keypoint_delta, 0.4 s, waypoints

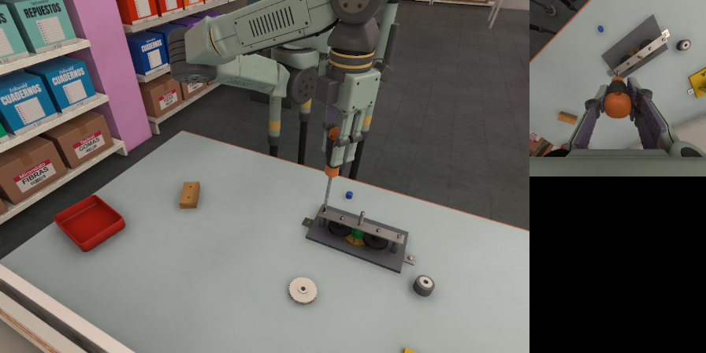R 126 310 465, 0 100 0, 46 0 -89, 30. Base. Camera 520, 0 63 78, 100 0 0

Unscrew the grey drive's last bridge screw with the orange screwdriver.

R498501500502500459496500542
